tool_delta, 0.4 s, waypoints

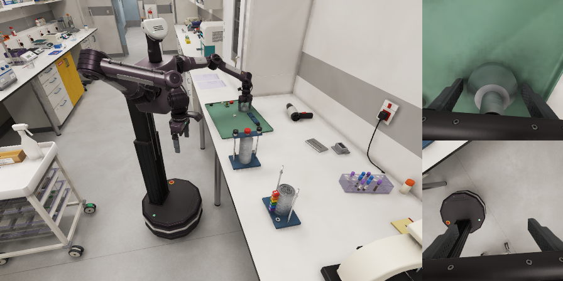R -136 586 789, 0 100 0, -24 0 -97, 110. L 276 876 1654, 0 100 0, 90 0 44, 91. Base. Camera 901, -1 59 81, 100 1 0

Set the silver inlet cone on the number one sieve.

R500500500 L500499504500500500478 B500500500
